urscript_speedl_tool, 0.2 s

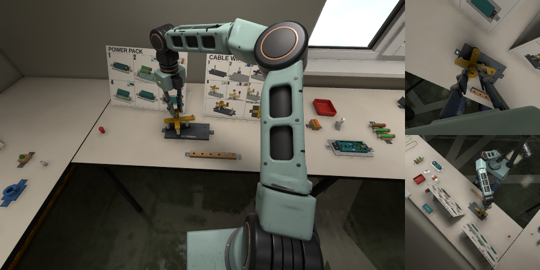R -113 485 558, 0 100 -1, 75 0 66, 27. Base. Camera 1427, 0 76 65, 100 0 0

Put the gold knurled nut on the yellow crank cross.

speedl(in_tool([0.010, -0.004, 0.009, 0.00, -0.01, -0.04]), a=5)
rq_move(255)
set_base([0.000, 0.000, 0.00])
